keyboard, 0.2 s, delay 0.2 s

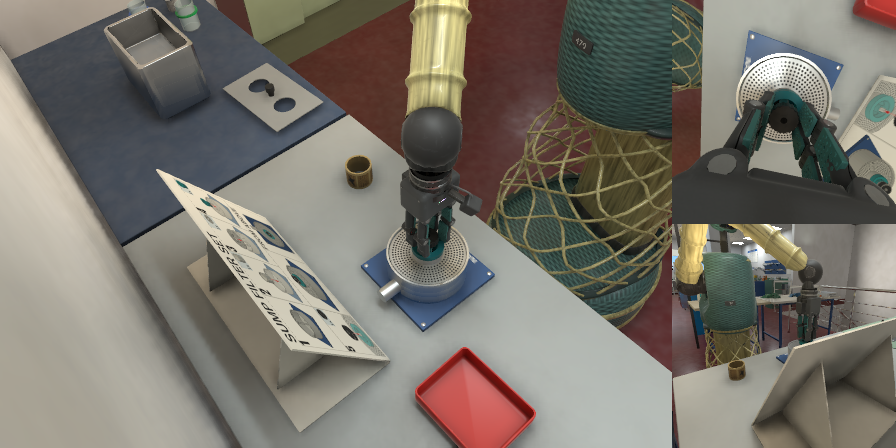R 76 752 548, 0 100 0, -80 0 -60, 35. Camera 875, -9 79 61, 99 11 0

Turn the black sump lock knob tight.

> f2 q18 z15
